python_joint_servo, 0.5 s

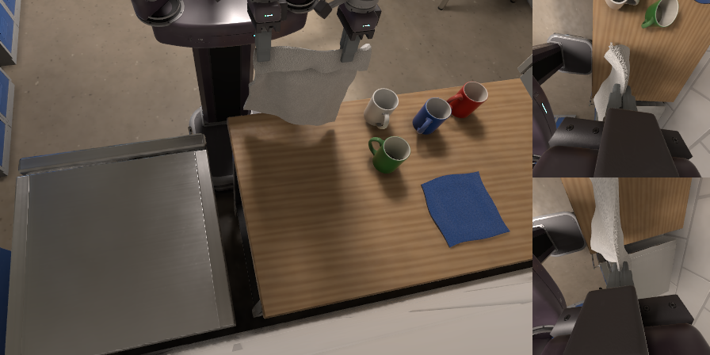R joints -47 -3 13 110 -18 49 -33, 339 30 371, 31 -1 -95, 95 1 31, 3. L joints 8 -8 7 125 1 46 81, 351 227 354, 17 1 -99, 99 0 17, 6. Torso joints 807. Camera 875 -119 987, -37 14 -92, 20 98 7
right.servo_j([-0.815, -0.059, 0.227, 1.927, -0.318, 0.856, -0.578])
right.gripper.move(0.003)
left.servo_j([0.141, -0.134, 0.117, 2.178, 0.025, 0.811, 1.416])
left.gripper.move(0.006)
torso.move(0.807)

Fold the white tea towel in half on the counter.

right.servo_j([-0.815, -0.059, 0.227, 1.927, -0.317, 0.856, -0.579])
right.gripper.move(0.005)
left.servo_j([0.141, -0.133, 0.117, 2.178, 0.024, 0.812, 1.417])
left.gripper.move(0.003)
